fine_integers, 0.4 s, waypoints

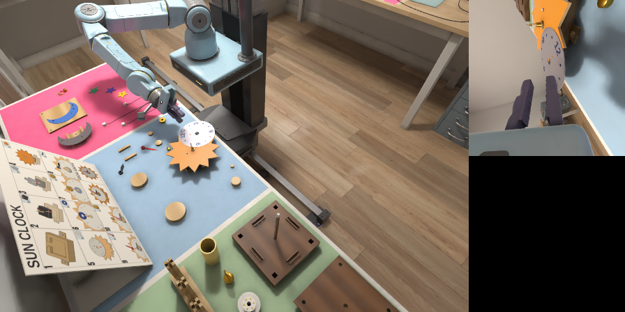R 422 376 873, -12 93 -35, 28 -31 -91, 20. Base. Camera 693 1044 1525, -36 -50 -79, -76 65 -6
42162,37603,87261,-18959,-3538,-773,1994,0,0,0

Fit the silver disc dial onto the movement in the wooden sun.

42634,35855,86271,-17976,-2093,1760,1998,1,-2,-1
